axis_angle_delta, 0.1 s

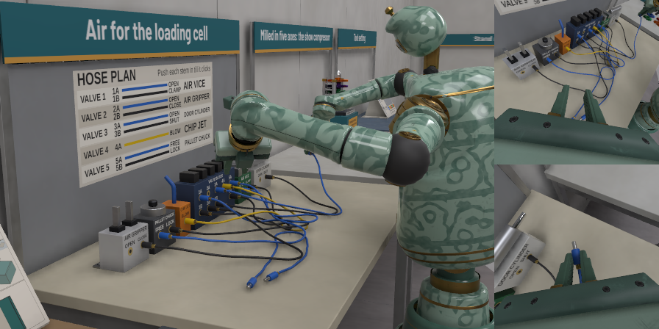R 566 -486 142, 38 -42 -82, -74 -67 0, 14. L 437 442 265, 44 -62 -65, -81 -58 0, 28. Base. Camera -104 1609 532, 39 -90 -20, -92 -40 0

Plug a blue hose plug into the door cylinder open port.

right position: 1.1 2.6 0.2; rotation: 0.02 -0.04 1.00 10.0; gripper: 0.7
left position: 0.0 0.0 0.0
base: 0.0 0.0 0.0
